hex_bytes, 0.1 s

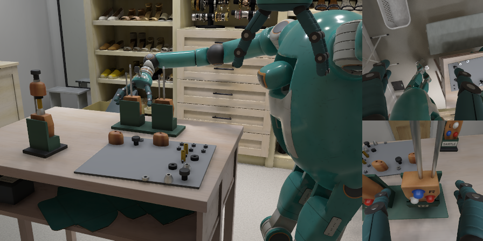R -197 360 1364, -27 60 -75, -94 0 34, 126, tips 0 -75 146, 12 74 146, -12 74 147. L 169 85 591, 1 100 0, -85 1 52, 126, tips 0 75 145, 12 -74 147, -12 -74 147. Base. Camera 466, 0 31 95, 100 0 0

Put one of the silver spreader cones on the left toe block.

8828017517FA7C07F6000800800800800800800800800800800800800800800800000800800800800800800800800800800800800
